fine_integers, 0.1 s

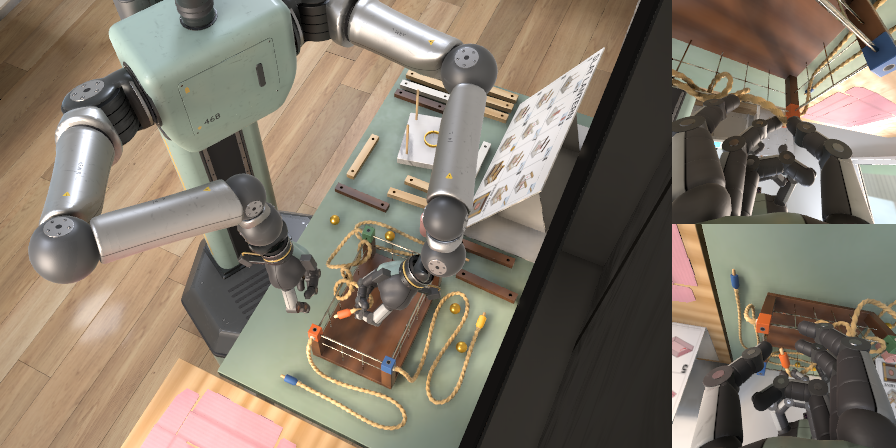R 474 -74 183, 25 14 -96, -69 72 -7, 26, tips 0 -23 145, 23 24 147, 0 21 147, -23 -21 97. L 548 4 164, -31 -55 -78, 83 -56 6, 3, tips 0 12 146, 23 -57 147, 0 -9 147, -23 22 98. Base. Camera 1058 -305 1442, -46 25 -85, 55 83 -6
47375,-7362,18299,-10799,26372,555,2606,0,-2296,14497,2303,2449,14671,0,2080,14683,-2303,-2145,9723,54820,376,16417,23615,12273,-7852,339,0,1200,14579,2303,-5748,14665,0,-910,14659,-2303,2155,9752,0,0,0

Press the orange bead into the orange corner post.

45399,-8508,15531,-8035,26928,-171,2634,0,-2255,14426,2303,2458,14671,0,2092,14678,-2303,-2149,9765,55459,-92,14225,25153,9164,-7883,0,0,968,14541,2303,-5723,14718,0,-419,14481,-2303,2164,9834,-1,-7,-1
